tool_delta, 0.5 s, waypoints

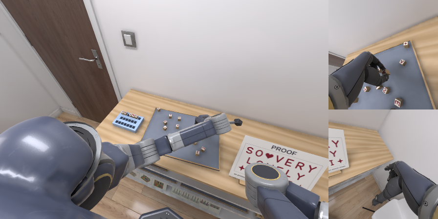R 535 444 -61, 0 100 0, 98 0 19, 72, tips 15 -12 123, 15 106 124, 6 44 75, -10 40 66, -22 39 60. L 214 618 421, 0 100 0, 8 0 -100, 4, tips 15 -32 124, 16 -58 126, 7 -44 69, -9 -40 61, -21 -40 55. Base. Head 32 47. Camera 700, 0 73 68, 100 0 0

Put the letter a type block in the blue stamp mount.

R501499499500500500499t500500500i500500500m500500500r500500500l500501501 L375470497500500567496t501491497i501509497m500500496r499499497l500499497 B500500500
